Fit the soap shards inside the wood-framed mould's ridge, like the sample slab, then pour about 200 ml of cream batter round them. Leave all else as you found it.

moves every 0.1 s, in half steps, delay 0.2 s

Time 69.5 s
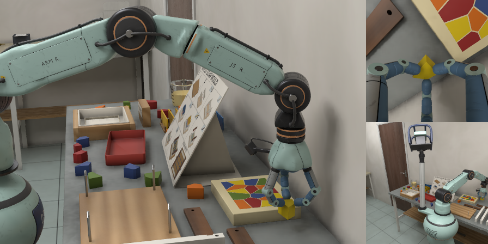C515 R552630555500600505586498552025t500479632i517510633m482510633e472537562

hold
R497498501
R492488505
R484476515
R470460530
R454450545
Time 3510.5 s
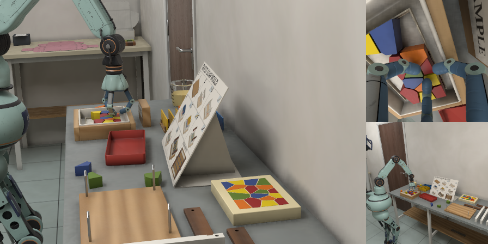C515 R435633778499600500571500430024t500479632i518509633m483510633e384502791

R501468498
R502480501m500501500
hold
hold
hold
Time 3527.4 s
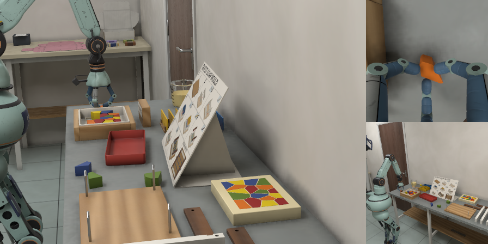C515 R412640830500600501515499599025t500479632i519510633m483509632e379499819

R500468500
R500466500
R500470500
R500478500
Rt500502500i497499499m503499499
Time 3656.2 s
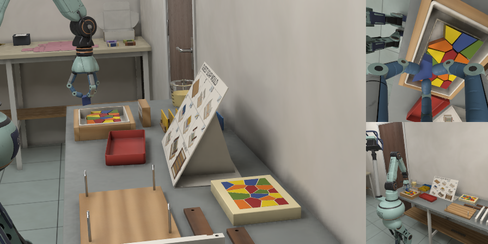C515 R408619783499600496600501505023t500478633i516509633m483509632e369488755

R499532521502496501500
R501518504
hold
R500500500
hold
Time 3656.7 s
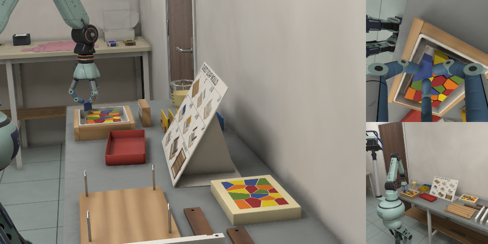C515 R407626791499600497600502509023t500478633i516509633m483509632e373492761

R502502501
R502508501504498501500
R503516499507498505500
R503518499
R502516501502500501500
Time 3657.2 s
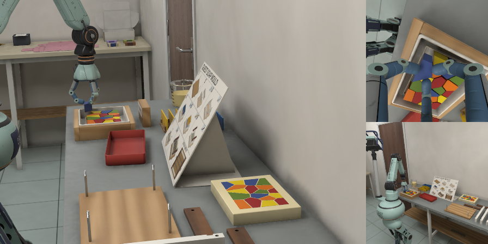C515 R407628792498600499600502509023t500478633i516509633m483509632e373493761

R502516501
R503518499
R504516499
R504514499t500506497m502497499
R503510499
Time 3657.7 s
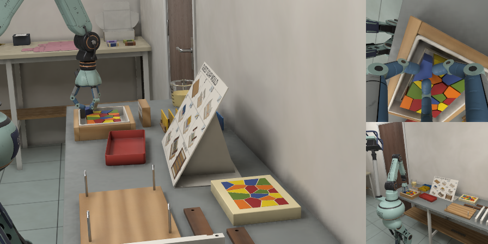C515 R408633792497600500599503510023t500478633i516509633m483509632e378496763

R503508499
R502506501
R500506500
hold
R501504498t500504497i498497498m502498498
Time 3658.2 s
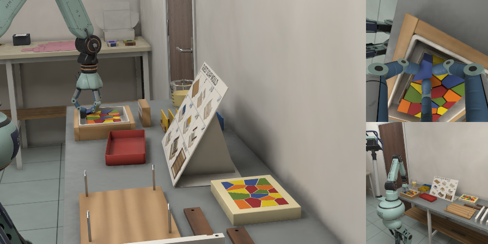C515 R409635792497600500599503510023t500478633i516509633m483509633e379497763

Rt500501499i499499499m501499499
Rt500499500i501501500m499501500
Rt500496500i503502500m497502500
Rt500495500i504502500m496502500
Rt500498500i505502500m497502500
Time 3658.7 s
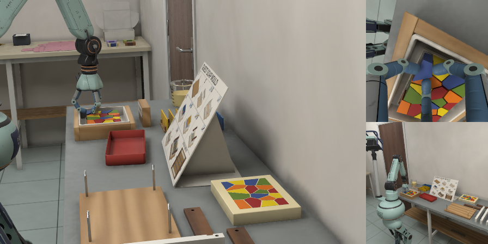C515 R409636791497600500599503510025t500477633i517510633m482509632e380498764

Ri503502500m498502500
hold
hold
R500494500
R500488500
R498478499
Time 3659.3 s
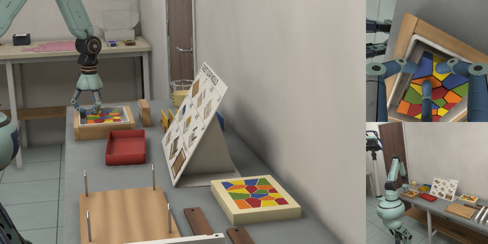C515 R409635791497600500599503510033t500475633i521512633m479512633e379498763

R498470499
R500464500
R502468501
R501480503
hold
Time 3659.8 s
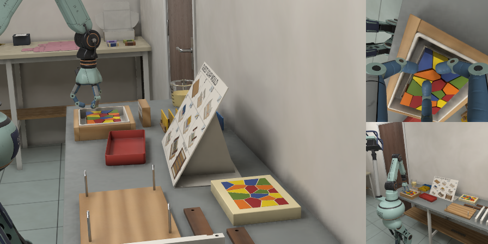C515 R409629791497600500599503510033t500475633i521512633m479512633e376494761

hold
hold
Rt500498502i502501502m498501502
Rt500487509i512507510m488508510
Rt500470515i531517516m470518516
Rt500456512i541524512m459524512
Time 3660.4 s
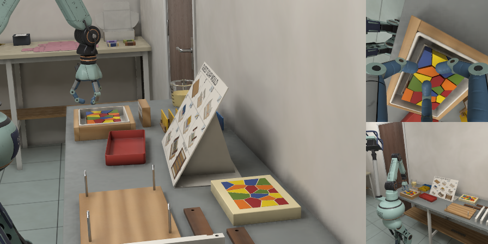C515 R409627791497600500599503510035t500474634i522513634m478512634e374493760

Rt500459505i538522504m462522504
Rt500471499i524514498
Rt500485498
Rm496502499
Rt500497499
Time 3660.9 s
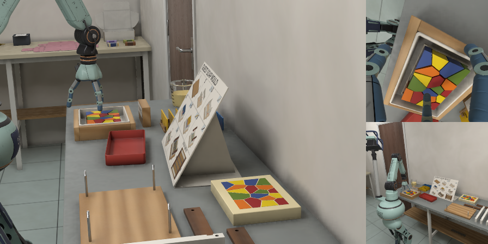C515 R409627792497600500599503510142t500420647i570540647m431540647e374493760

hold
R503492499t500511500i491495500m509495500
R510480497t500505501i495497502m506497502
R527474495t500504500i498498500m503498500
R550474490500502500500t500502499i498499499m503498499
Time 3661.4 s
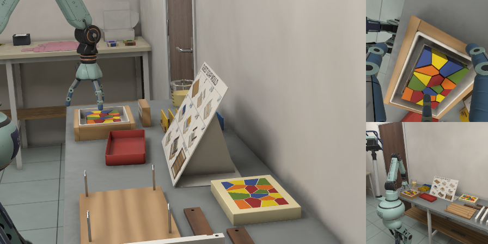C515 R410625791497600500599503510134t500425647i565538648m435537647e374492759

R575476487501504498500t500502499i499499499m502499499
R598480482499504497500t500503499i498499499m503498499
R614484479499504497500t500501500
R623486476499506496500t500504501i495497501m506497501
R617486476499506496500t500502500i498499500m501500500
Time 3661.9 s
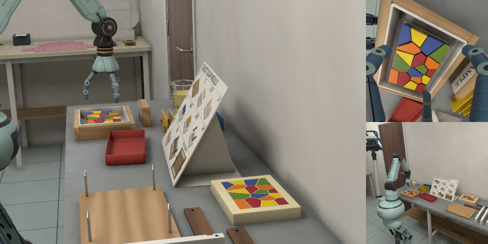C515 R432618787498600500600502507129t500427646i563536647m438535646e381495756

R607486479t500503501i496498501m504498501
R584490486499502497500t500499500i501501500m498501500
R557494489t500499500
R532496494t500500499i501501499
R511498498
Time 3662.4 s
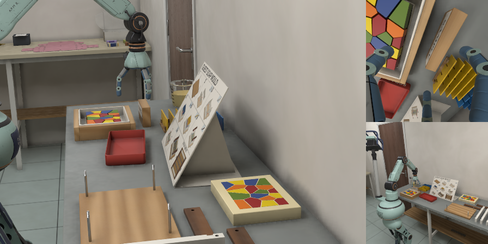C515 R458615782499600500600501503125t500429647i561535647m440535647e392504754

hold
hold
hold
B500501500
B501504500
B503508500
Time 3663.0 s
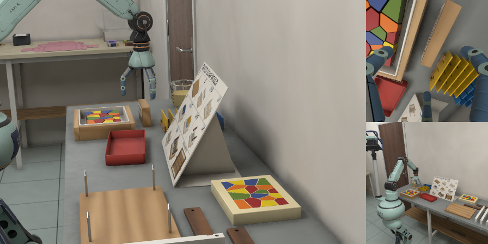C515 R459615782500600500600500503125t500429646i561536647m439535647e393505754

R501500503 B504513500
B505517500
B506521500
B507525500
B508528500
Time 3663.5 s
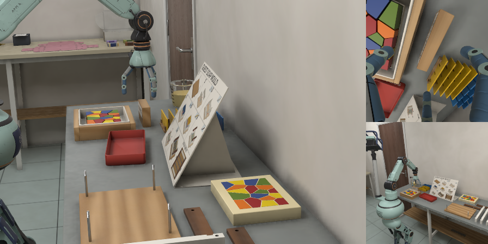C515 R460615789500600500600500503125t500429646i561536647m439535647e394505762

B509531500
B510533500
B511535500
B511536499
B511537499
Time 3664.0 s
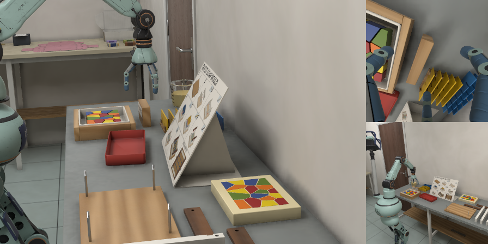C515 R461615806500600500600500503125t500429646i561536647m439535647e395505780

B511537500
B511537500
B511537500
B511536500
B510533500
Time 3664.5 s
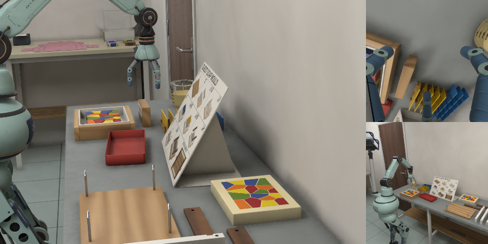C515 R462615825500600500600500503125t500429646i561536647m439535647e396505797

B509531500
B508528500
B507525500
B506522500
B506518500
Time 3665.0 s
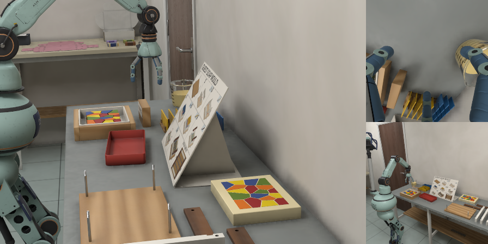C515 R463615845500600500600500503125t500429646i561536647m439535647e397505819

B504514500
B503510500
B502505500
hold
hold
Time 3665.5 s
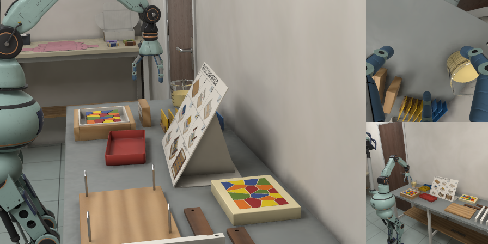C515 R464615854500600500600500503125t500429646i561536647m439535647e397505826

hold
hold
hold
R512500502
R525500502
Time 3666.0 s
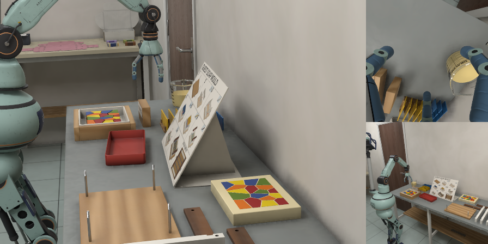C515 R464615854500600500600500503125t500429646i561536647m439535647e398505826

R545502504
R563502508
R579500509
R590500511500502500500
R584502509
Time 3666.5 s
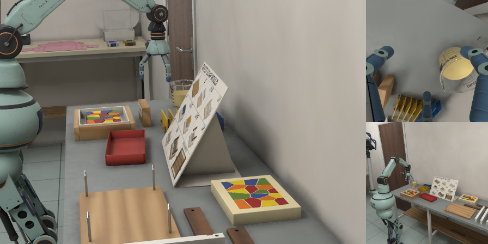C515 R473615855500600500600500503125t500429646i561536647m439535647e403511827

R573502509
R550500508
R533500503
R516500502
R506500500501500498500
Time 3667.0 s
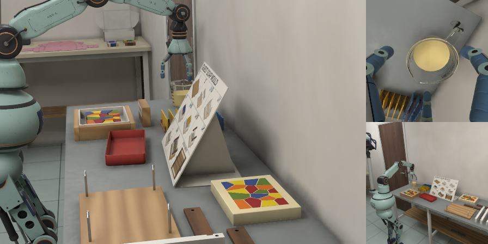C515 R494615857499600500600501502125t500429646i561536647m439535647e416534829

hold
R500498500
R500502500
R500512500501502498500
R498524499
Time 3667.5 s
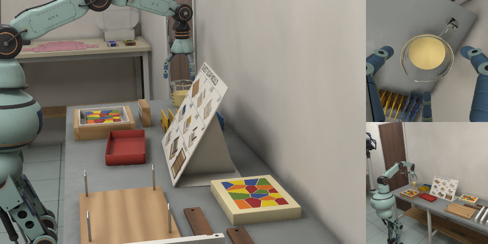C515 R496614858500600500600500502125t500429646i561536647m439535647e416534829

R500528500
R500530500
R500528500
R500524500
R500518500
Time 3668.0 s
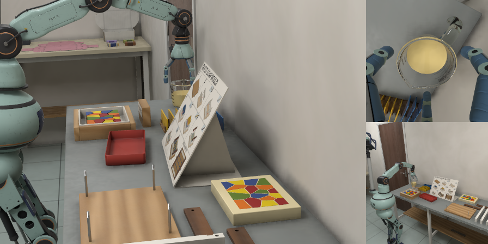C515 R496621858500600500600500501125t500429646i561536647m439535647e417536830

R500512500
R500506500
hold
Rt500506500i496497500m503498499
hold
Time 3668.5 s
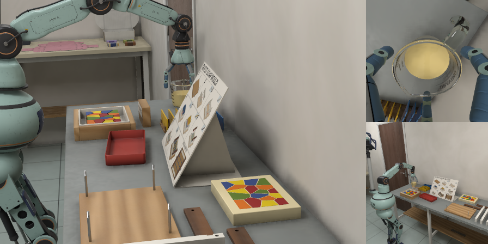C515 R496625858500600500600500501125t500429646i561536647m439535647e417537830

Ri496497500m503498499
Ri495497500m505497500
Rt500501500i495497500m505497500
Rt500502500i495497500m506497500
Rt500503500i495497500m505497500
Rt500503500i499500500m501499500
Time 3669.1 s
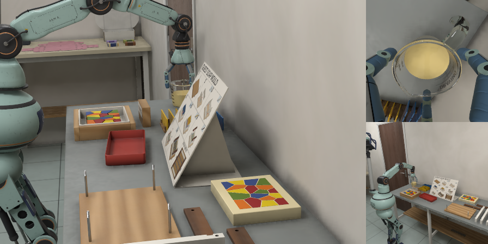C515 R496625858501600500600499501110t500436646i554531646m446531646e417537830

Rt500503500
Rt500503501i494496501m507496501
Rt500513501i480488500m520489500
Rt500523500i468481496m532482496
Rt500527498i464479493m536480493
hold
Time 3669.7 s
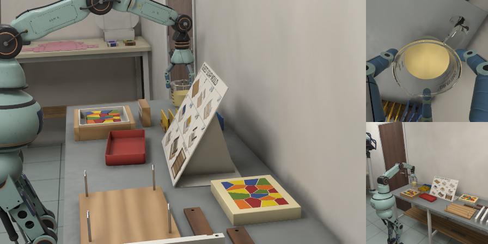C515 R496625858501600500600499501105t500439647i552530647m448530646e417537830

Rt500525498
R500498500
R500494500
R500486500
R500478500
R500470500
R500466500
R500462500
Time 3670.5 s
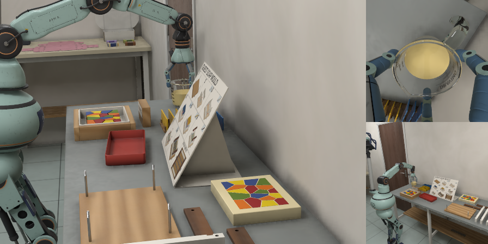C515 R496622857500600500600500501103t500440647i552530647m449530646e417536830

R498466499
R498480499
hold
hold
R498486499
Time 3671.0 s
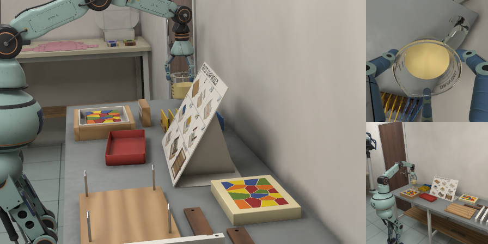C515 R496616857501600500600499501103t500440647i552530647m449530646e416534829

R496474499502500501500
R491460495504498501500
R483454488504498499500
R468450476506498500500
R456454469508496503500
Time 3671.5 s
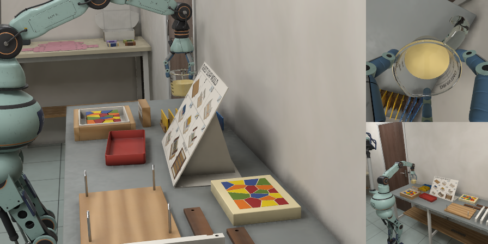C515 R494611857500600502600500502103t500440647i552530647m449530646e414528828

R446460461508494501500
R439470457510494502500
R428476451512494502500
R422482444514492503500
R419486441515490501500
